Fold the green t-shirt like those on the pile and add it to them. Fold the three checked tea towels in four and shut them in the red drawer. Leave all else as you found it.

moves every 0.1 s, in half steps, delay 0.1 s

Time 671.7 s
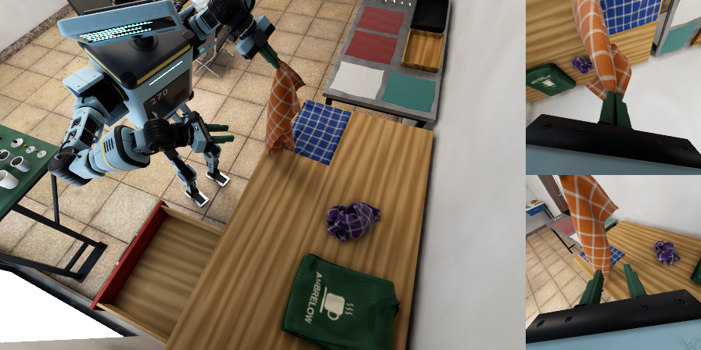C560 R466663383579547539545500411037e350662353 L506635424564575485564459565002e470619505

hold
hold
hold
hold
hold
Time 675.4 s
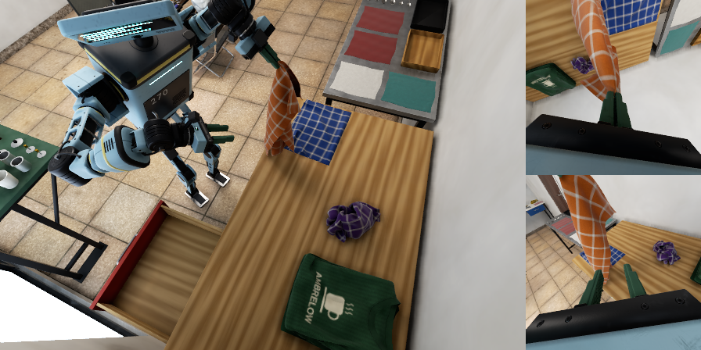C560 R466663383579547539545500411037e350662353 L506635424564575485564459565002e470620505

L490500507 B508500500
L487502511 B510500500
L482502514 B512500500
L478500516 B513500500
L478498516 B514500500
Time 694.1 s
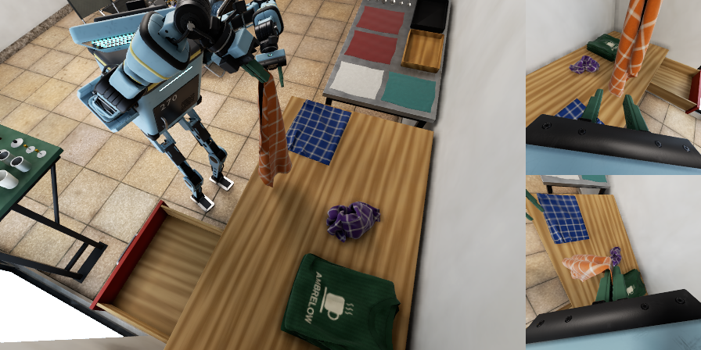C560 R496614386565576502568444454002e399619386 L503678449517550415402514489037e493666572

R500500500526532502500
R500500500529534501500
R499500502530536499500
R500500500532538501500
R501500498533540502500
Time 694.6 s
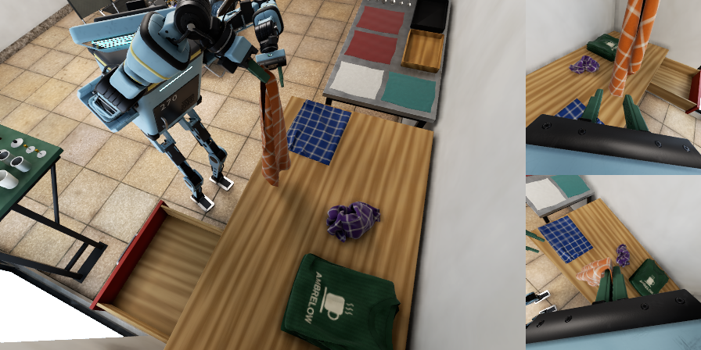C560 R496614386565576502549461422002e399619386 L503678449517550415402514489037e493666572

R500500500536542501500
R499500502536542501500e493494500
R500500500536542501500
R500498500537544500500
R500500500537544500500
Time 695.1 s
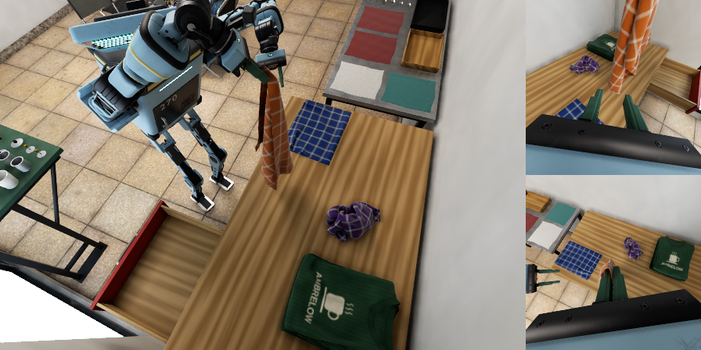C560 R496614386564576503514492401002e399618387 L503678449517550415402514489037e492666572

R498500499536544501500
R498500499536544501500
R500498500536542501500
R500498500536542501500
R500500500534540500500
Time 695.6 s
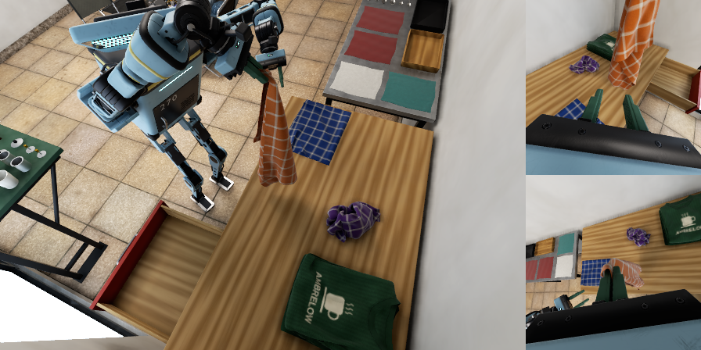C560 R496614386565576502473526407002e399618387 L503678449517550415402514489037e492666572

R500500500532538501500e494494501
R501500498532538501500
R500498500530536499500
R500500500529532501500
R500500500526530502500
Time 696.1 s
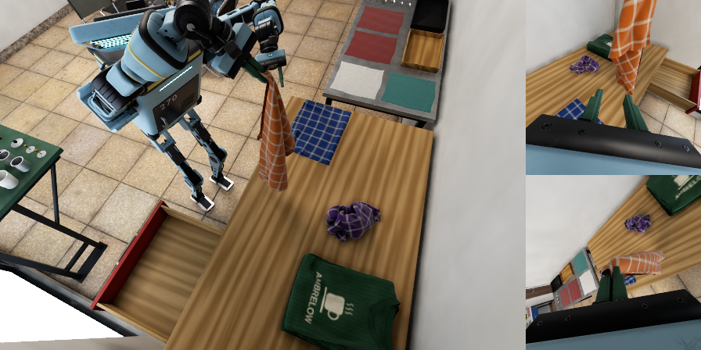C560 R496614386565576502443551435002e398617387 L503678449517550415402514489037e492666572

R502500501522528501500
R500500500519522501500
R500500500513512499500
hold
R500500500500502500500
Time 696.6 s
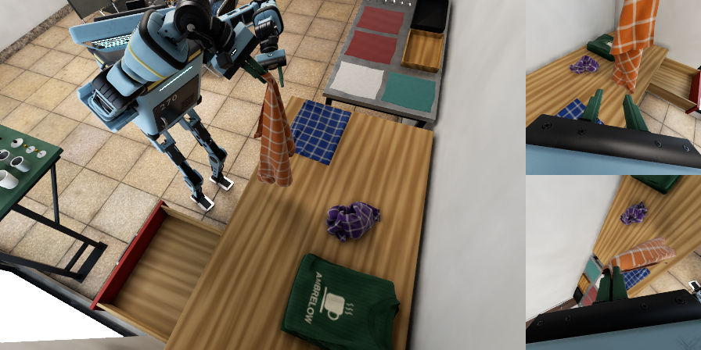C560 R496614386565576503431560460002e398617387 L503678449517550415402514489037e492666572

hold
hold
hold
hold
hold
